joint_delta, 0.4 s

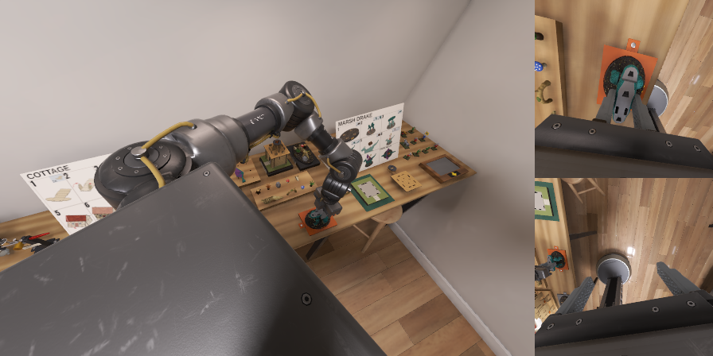R joints 131 33 -122 104 -75 31 156, 513 -280 449, 0 0 -100, 0 -100 0, 110. L joints 82 20 -120 93 -58 -10 -35, 486 175 78, 0 1 -100, -32 -95 -1, 29. Torso joints 920. Base. Head 50 53. Camera 98 57 758, 39 47 -80, 77 -64 0

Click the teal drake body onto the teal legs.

R500500500500500500499500 L497495499490498505497471 B500500500
